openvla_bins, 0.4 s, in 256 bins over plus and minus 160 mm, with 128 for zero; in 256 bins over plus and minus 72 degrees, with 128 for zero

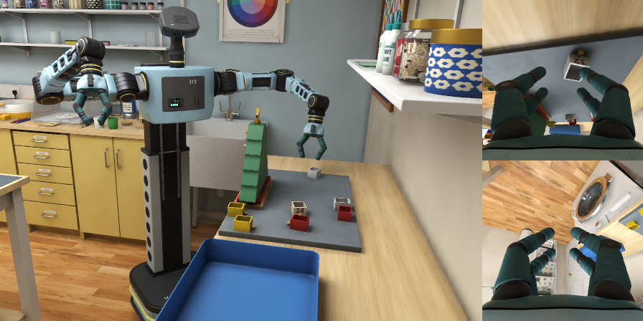R -440 -121 1148, 9 99 -12, 96 -6 27, 22, tips 18 -19 131, 19 20 131, -19 19 131, -19 -19 131. L 285 -20 1586, -15 99 0, 94 14 -32, 47, tips 19 32 131, 19 -32 131, -19 -32 131, -19 32 131. Base. Camera 1417, 2 -95 -30

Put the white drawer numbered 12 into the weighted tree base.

128 128 128 128 128 128 51 128 128 128 128 128 128 128 128 128 128 128 128 143 139 132 127 138 131 108 128 128 128 128 128 128 128 128 128 128 128 128 128 128 128
